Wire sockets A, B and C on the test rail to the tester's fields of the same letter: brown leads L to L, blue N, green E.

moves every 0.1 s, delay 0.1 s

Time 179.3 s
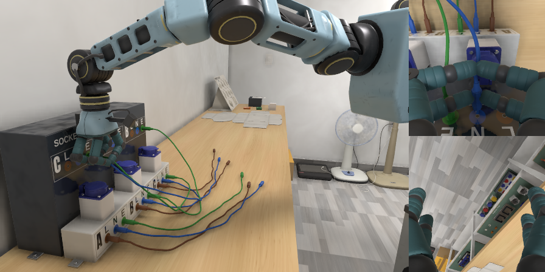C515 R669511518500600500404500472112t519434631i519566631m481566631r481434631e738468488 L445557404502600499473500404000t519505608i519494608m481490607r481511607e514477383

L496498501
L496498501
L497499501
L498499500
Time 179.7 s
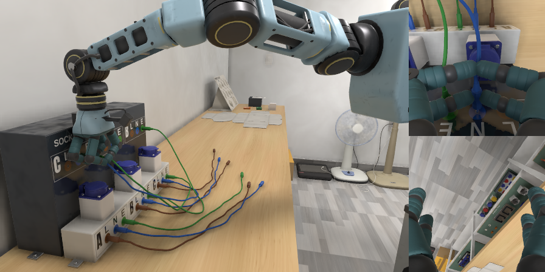C515 R669511518500600500404500472112t519434631i519566631m481566631r481434631e738468488 L443557404502600499473500404000t519505608i519494608m481490607r481511607e513478385

Lm500511492
hold
hold
Lt500488489i500518483m500517485r500483485
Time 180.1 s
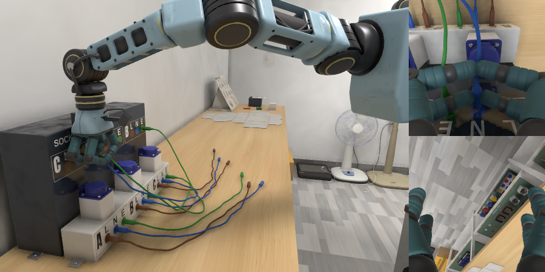C515 R669511518500600500404500472112t519434631i519566631m481566631r481434631e738468488 L443557404501600499473500404000t519505608i519494608m481490607r481511607e512479385

L500500500t500486486i500520478m500520481r500480481
L499500500i500521478
L498500500t500486488i500519480m500518483r500483484
L496501501t500488489i500518483m500515486r500485486
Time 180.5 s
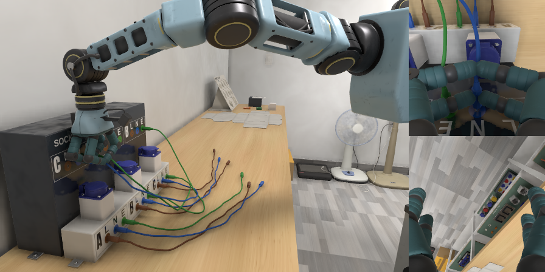C515 R669511518500600500404500472112t519434631i519566631m481566631r481434631e738468488 L443557404501600499473500404000t519505608i519494608m481491607r481509607e512479385

L494502501t500489491i500516486m500513489r500487489
L494502502t500491493i500513489m500511492r500489492
L493502502t500493495i500511492m500508495r500492495
L493502501t500495497i500508494m500505497r500495497
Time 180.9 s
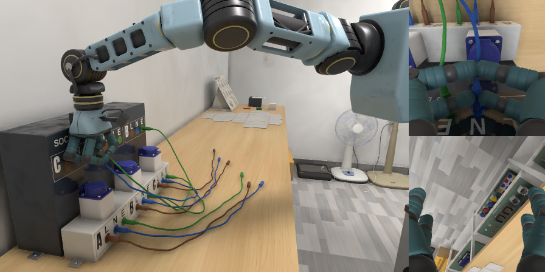C515 R669512518500600500404500472112t519434631i519566631m481566631r481434631e738468488 L441557405501600499473500404000t519505608i519494609m481491607r481509607e511480387

L492502501t500496498i500505496m500503498r500498499
L492502502t500497498i500504497m500502499r500499499
L493502502t500497498
Lr500499500
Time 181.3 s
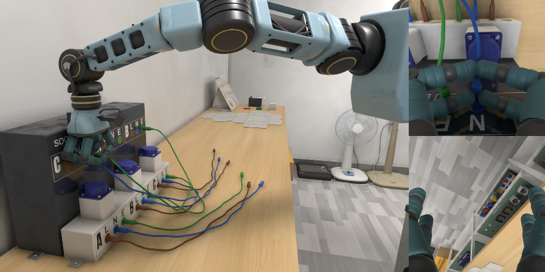C515 R669512518500600500404500472112t519434631i519566631m481566631r481434631e738468488 L440557405501600499473500404000t519505609i519493609m481490607r481510607e510481388

hold
L503502499
L506502498
L508502498
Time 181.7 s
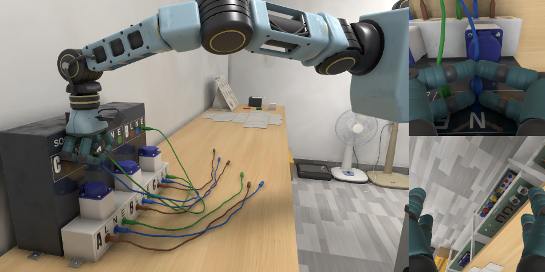C515 R669512518500600500404500472112t519434631i519566631m481566631r481434631e738468488 L439557405501600499473500404000t519505609i519493609m481491607r481510606e510481388

L508501498m500501500
L505501499
L501502500
L499502500
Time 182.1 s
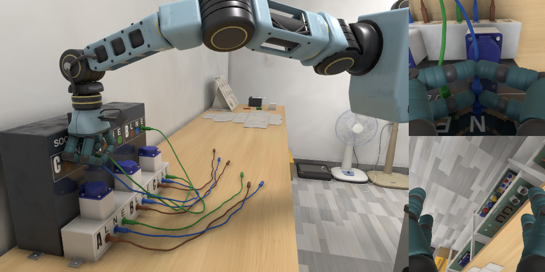C515 R669512518500600500404500472112t519434631i519566631m481566631r481434631e738468488 L440557405501600499473500404000t519505609i519493609m481490607r481510606e511480387

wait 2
Lt500499499i500502499m500500501r500500501
hold
Li500501499
L501500500t500502500i500499499m500499501r500501502
L501498499t500507500i500494500m500496502r500504502
L502498499500500500500t500510500i500491500m500495502r500505502
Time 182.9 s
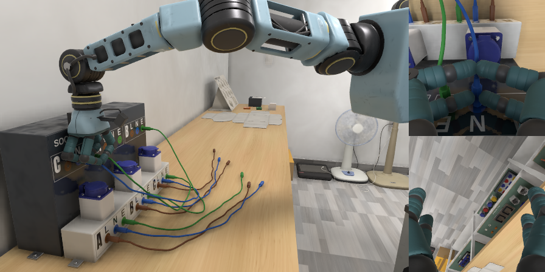C515 R669512518500600500404500472112t519434631i519566631m481566631r481434631e738468488 L440557405501600499473500404000t519506609i519493609m481490607r481510607e511481387

Lt500509500m500495502r500505502
L504499499501499502500
L506500499502498505500t500502500
L506502498502498506500m500499500
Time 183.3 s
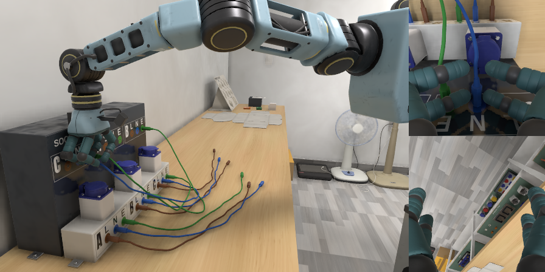C515 R669511518500600500404500472112t519434631i519566631m481566631r481434631e738468488 L440557405501600499473500404015t519516609i519485609m481485609r481515609e511480387

L506503498502498506500t500499500i500501500
Li500501500
L503501500501499502500
hold
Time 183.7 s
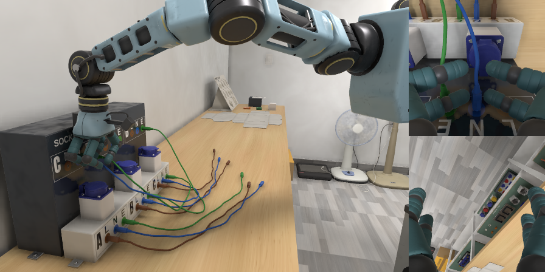C515 R669511518500600500404500472112t519434631i519566631m481566631r481434631e738468488 L442557405494600502475500403015t519516609i519484609m481485609r481516609e514477383

hold
hold
Lt500495500i500505500m500504501r500495500
hold
L501500499t500495500i500505500m500504501r500495500
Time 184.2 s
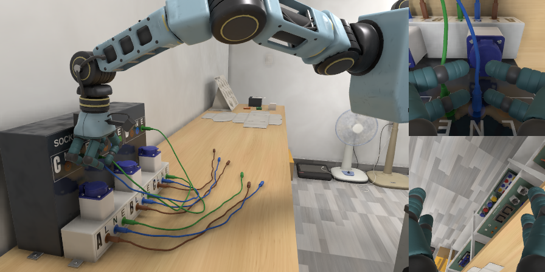C515 R669511518500600500404500472112t519434631i519566631m481566631r481434631e738468488 L442558405493600502476500403013t519515609i519485609m481485608r481515609e515477382

Lt500495500i500505500r500501500
Lt500495500i500505500m500499500r500501499
Lt500495500i500505500r500501499
Lt500495500i500505500
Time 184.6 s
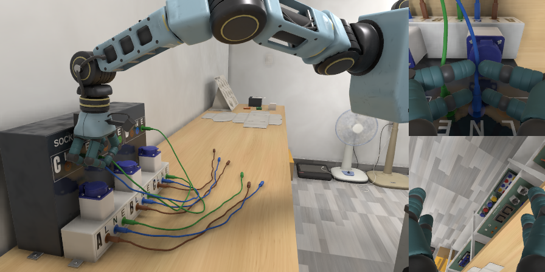C515 R669511518500600500404500472112t519434631i519566631m481566631r481434631e738468488 L442558405493600502476500403000t519508609i519491609m481488609r481513610e515477382

Lt500495500i500505500
Lt500494499i500506499
Lt500497497i500505496m500504498r500496498
Lt500493493i500511490m500510494r500490494
Lt500490490i500516485m500514490r500486490
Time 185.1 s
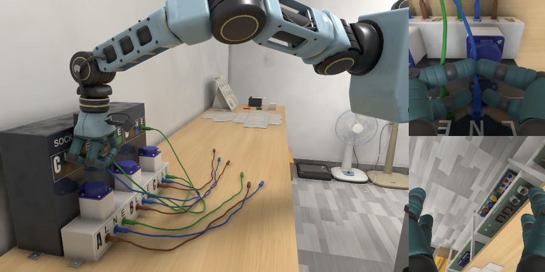C515 R669511518500600500404500472112t519434631i519566631m481566631r481434631e738468488 L442558405493600502476500403000t519506611i519493611m481488609r481513609e515477382

Lm500514490r500486490
hold
hold
L501498499499500496500t500486487i500521479m500519484r500482484
L501497499498500493500t500483482i500524471m500522476r500478477
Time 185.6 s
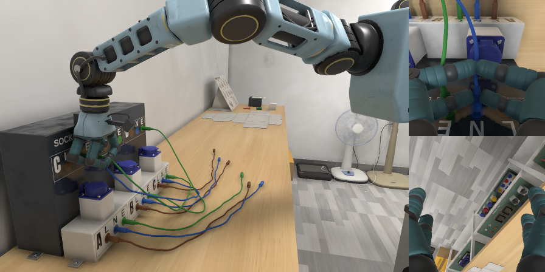C515 R669511518500600500404500472112t519434631i519566631m481566631r481434631e738468488 L442558405493600502476500403000t519505610i519493610m481490608r481511608e515477382

L500497500i500524470r500478476
L499499500499500497500m500522476
L497500501i500524471m500521478r500480478
L494501501r500479478
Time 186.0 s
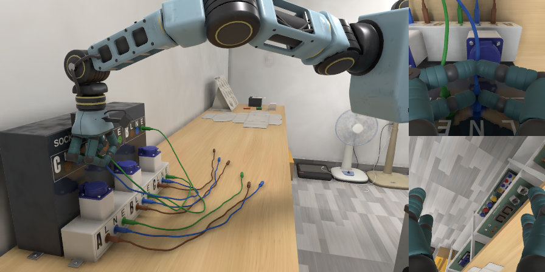C515 R669512518500600500404500472112t519434631i519566631m481566631r481434631e738468488 L442557405499600500476500403000t519505609i519494610m481491607r481509607e513479385

L492501502t500483482
L491502502
L491502502
L490502502
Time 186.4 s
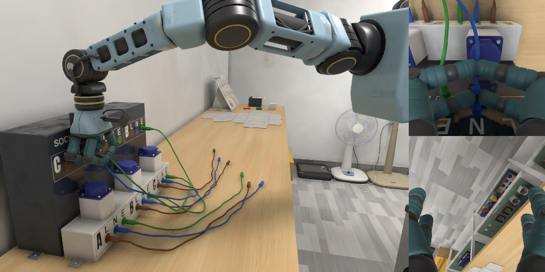C515 R670512518500600500404500472112t519434631i519566631m481566631r481434631e738468488 L441557405500600500476500403000t519505609i519494610m481491607r481509607e512480386

L489502502m500521477
L489503502
hold
L490503502
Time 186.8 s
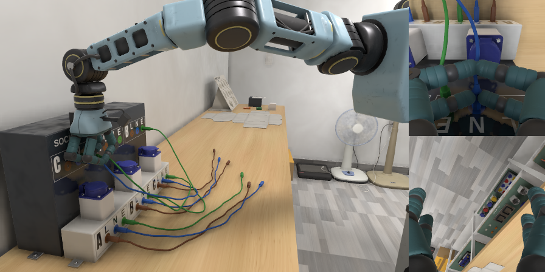C515 R670512518500600500404500472112t519434631i519566631m481566631r481434631e738468488 L441557405499600500476500403000t519505609i519494610m481491607r481509607e511481387

L493503501
L496503501
L499502500
L501502500
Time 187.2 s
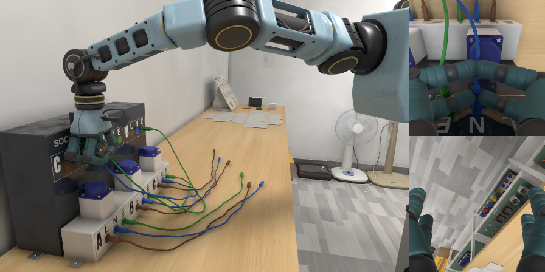C515 R670512518500600500404500472112t519434631i519566631m481566631r481434631e738468488 L441557405499600500476500403000t519505609i519494610m481491607r481509607e511480387

L502501500
hold
L501501500
hold
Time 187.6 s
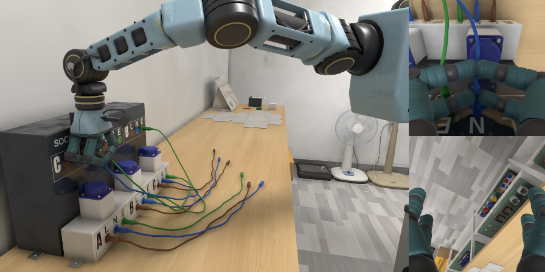C515 R669511518500600500404500472112t519434631i519566631m481566631r481434631e738468488 L441557405499600500476500403000t519505609i519494610m481491607r481509607e512479385

hold
L498502501
L497502501
L496502501
hold
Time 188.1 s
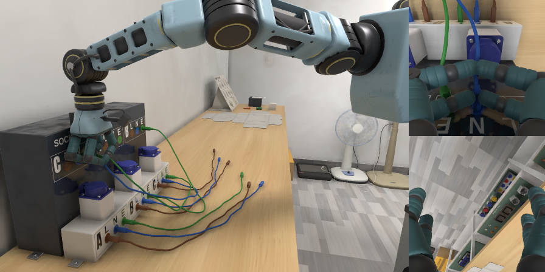C515 R669512518500600500404500472112t519434631i519566631m481566631r481434631e738468488 L441557405499600500476500403000t519505609i519494610m481491607r481509607e512479386

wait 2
L498502500t500485484i500522474m500519480r500481481
L500501500t500497493i500509488m500508492r500492492
L503491499t500512499i500491497m500492500r500508500
L507481498500501499500t500517500i500483500m500486502r500514502
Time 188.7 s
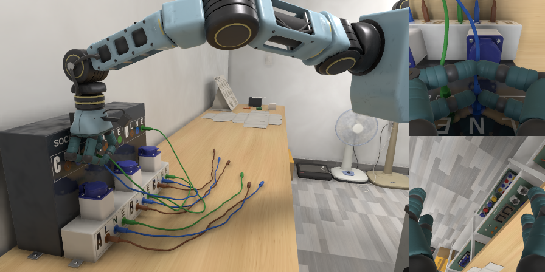C515 R669512518500600500404500472112t519434631i519566631m481566631r481434631e738468488 L441557405499600500476500403000t519506608i519494609m481491607r481509607e512479386

L520472497500505499500t500519502i500480501m500484503r500516503
L536472498500512500500t500510501i500487502m500489502r500511502
L552483508500519500500m500495501r500504501
L561498521501525500500i500499500m500499500
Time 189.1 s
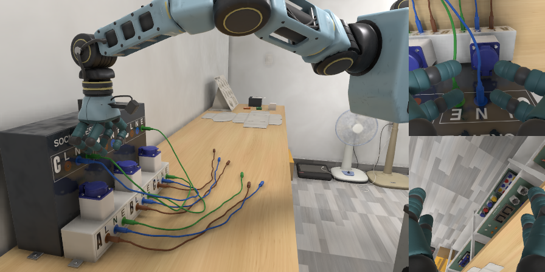C515 R668511518501600500404500472112t519434631i519566631m481566631r481434631e738468488 L449549404499600499468499405031t519524609i519477609m481477609r481523609e517473380

L564511534501529499500t500499500e521483485
L563518541500532498500
L561520544500535498500
L561521545500537498500
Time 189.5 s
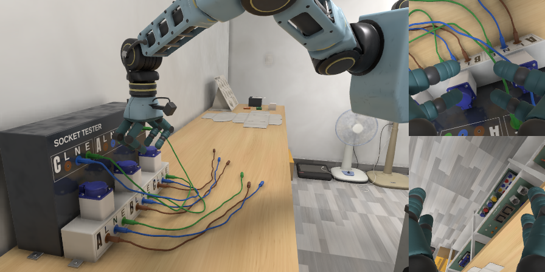C515 R669511518500600500404500472112t519434631i519566631m481566631r481434631e738468488 L470552416499600499437499422031t519523609i519477609m481476609r481523609e526466374

L561521545501538499500
L562521545501539499500
L561521545501540499500
L561521545500540499500
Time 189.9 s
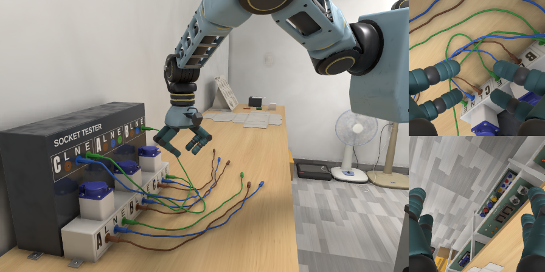C515 R669511518500600500404500472112t519434631i519566631m481566631r481434631e738468488 L491559432499600499409499458030t519523609i519477609m481476609r481523609e525466375

L561522545500540499500
L561522544500539499500
L560523543501538499500
L559525543501536499500
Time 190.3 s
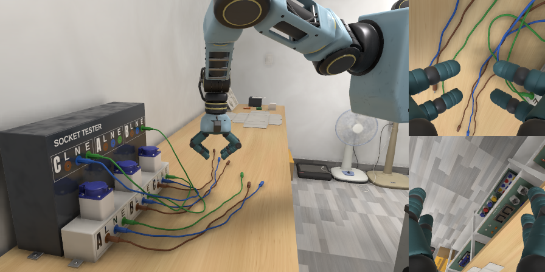C515 R669512518500600500404500472112t519434631i519566631m481566631r481434631e738468488 L512567448499600498400499506030t519523609i519477609m481476609r481523609e517471382

L558528542501534499500
L556530541501532499500
L552529538501528500500
L546526534501523500500
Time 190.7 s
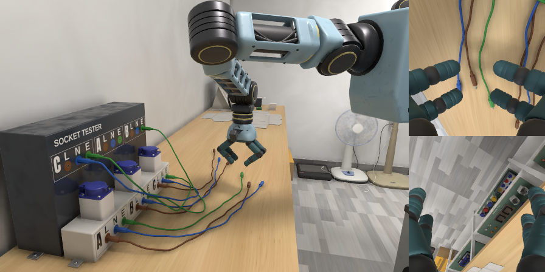C515 R669512518500600500404500472112t519434631i519566631m481566631r481434631e738468488 L532577463500600498411500546030t519523609i519477609m481476609r481523609e506486398

L538521527501517500500
L530516520501512500500
L518510511501507500500
L509504505
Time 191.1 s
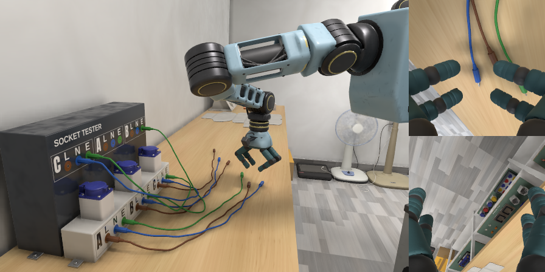C515 R669512518500600500404500472112t519434631i519566631m481566631r481434631e738468488 L544585472499600499422500563030t519523609i519477609m481476609r481523609e504504412

hold
L500500499500500500500
hold
L500501499500499500500t500495500i500505500m500505500r500495500
L502509500500495500500
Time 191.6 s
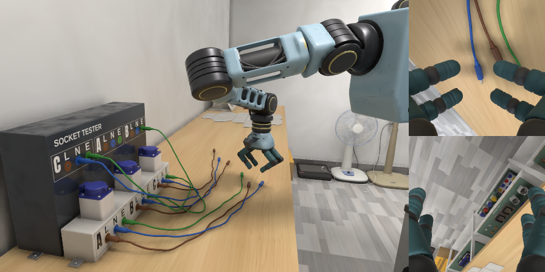C515 R669512518500600500404500472112t519434631i519566631m481566631r481434631e738468488 L546586473499600499423500564030t519523609i519477609m481476609r481523609e504506414

L503519501500490500500t500495500i500505500m500505500r500495500e502509508
L504528502500485500500t500499500i500501500m500501500r500499500e503513511
L503532502500483500500t500496498i500506497m500506497r500494497
L503531501500486500500t500499500i500501500m500501500r500499500
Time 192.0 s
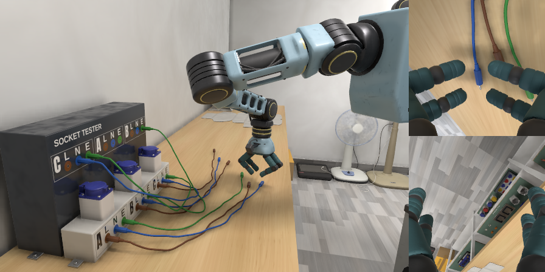C515 R669511518500600500404500472112t519434631i519566631m481566631r481434631e738468488 L546591474499600498417500556021t519518609i519481609m481481609r481518609e505509416

L502527500500491500500t500496498i500507497m500507497r500493497
L501521499t500501501i500499501m500499501r500501501
L500516499i500500501m500500501
Li500498502m500498502
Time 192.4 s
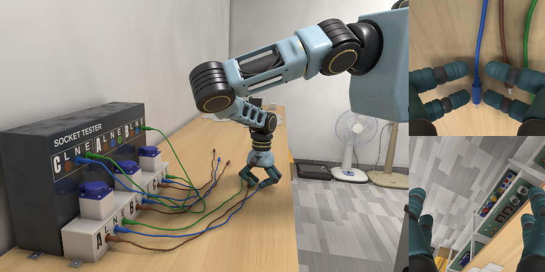C515 R669512518500600500404500472112t519434631i519566631m481566631r481434631e738468488 L547601474500600498410501544014t519515608i519485607m481485607r481514607e506514419

L500504499t500500501
hold
Lr500501502
hold
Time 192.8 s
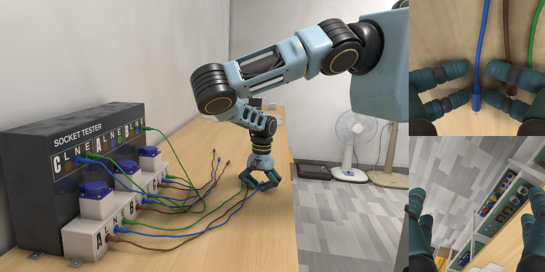C515 R669512518500600500404500472112t519434631i519566631m481566631r481434631e738468488 L547603474499600498410500544016t519516608i519484608m481485608r481516608e507515419

Lt500496501i500504501m500503502r500497502
Lm500504501r500496501
L500502499t500495500i500505500
Lt500495500i500505500m500504501r500496501
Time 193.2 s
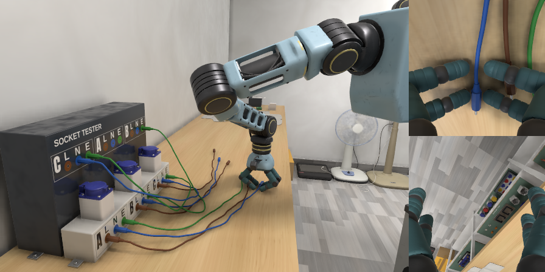C515 R669512518500600500404500472112t519434631i519566631m481566631r481434631e738468488 L547603474500600499410500544011t519513609i519486609m481486608r481514608e507515419

Lt500495500i500505500m500499501r500501501
Lt500495501
L500502499t500495501i500505501
Lt500495500i500505500
